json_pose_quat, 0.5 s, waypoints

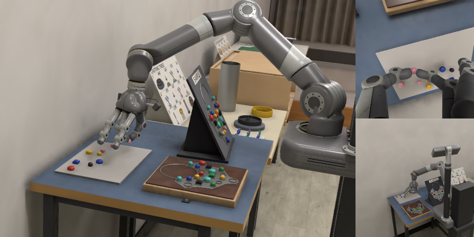R 677 134 906, 5 13 -99, 27 95 14, 8, tips 0 -19 158, 30 111 168, 0 13 160, -30 111 167. Camera 74 1777 1525, 24 -93 -29, -96 -28 8
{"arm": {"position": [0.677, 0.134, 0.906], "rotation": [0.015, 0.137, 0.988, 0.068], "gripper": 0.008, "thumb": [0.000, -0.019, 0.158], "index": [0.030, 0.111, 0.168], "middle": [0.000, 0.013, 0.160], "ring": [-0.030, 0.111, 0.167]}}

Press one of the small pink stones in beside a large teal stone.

{"arm": {"position": [0.479, 0.172, 0.914], "rotation": [0.015, 0.207, 0.976, 0.068], "gripper": 0.000, "thumb": [0.000, -0.016, 0.157], "index": [0.030, 0.110, 0.168], "middle": [0.000, 0.008, 0.158], "ring": [-0.030, 0.111, 0.168]}}
